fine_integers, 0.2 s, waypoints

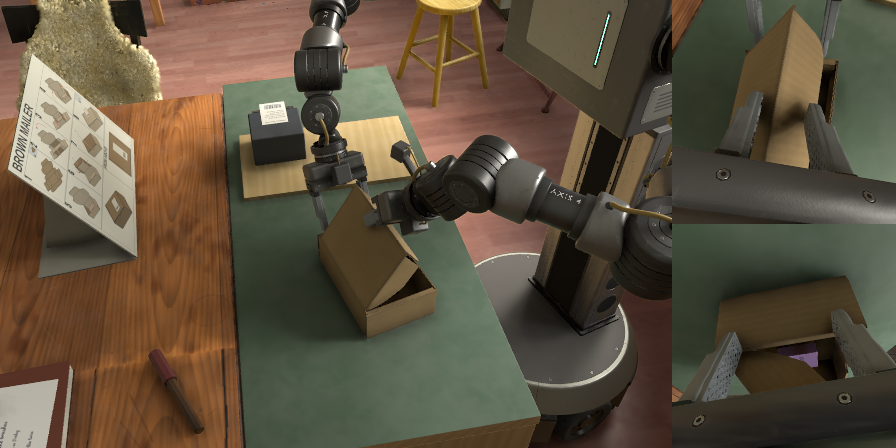R 555 -29 831, 1 47 -88, -100 -1 -2, 80. L 538 88 920, 17 -65 -74, -97 2 -25, 38. Base. Camera 922 802 1670, -28 -67 -69, -91 42 -4
55548,-2895,83111,-19555,19291,4732,7989,53835,8829,92050,17733,-19861,9169,3775,0,0,0

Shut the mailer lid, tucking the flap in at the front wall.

55587,-2744,82602,-19522,19402,4921,8031,51601,8923,88746,17170,-21449,12381,3601,1,-2,8
